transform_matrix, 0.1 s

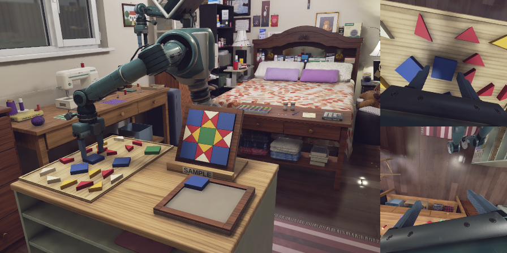R 343 -330 380, 0 0 -100, 0 100 0, 110. L 329 498 42, 0 0 -100, -43 -90 0, 66. Base. Camera -173 1464 461, 13 -94 -31, -99 -13 -3
right matrix: -1.000 0.000 0.000 0.343 0.000 1.000 0.000 -0.330 0.000 0.000 -1.000 0.380; gripper: 0.110
left matrix: 0.901 -0.434 -0.001 0.329 -0.434 -0.901 0.001 0.498 -0.002 -0.001 -1.000 0.042; gripper: 0.066
base: 0.000 0.000 0.000

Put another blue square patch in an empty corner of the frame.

left matrix: 0.901 -0.434 -0.001 0.330 -0.434 -0.901 0.001 0.499 -0.002 0.000 -1.000 0.031
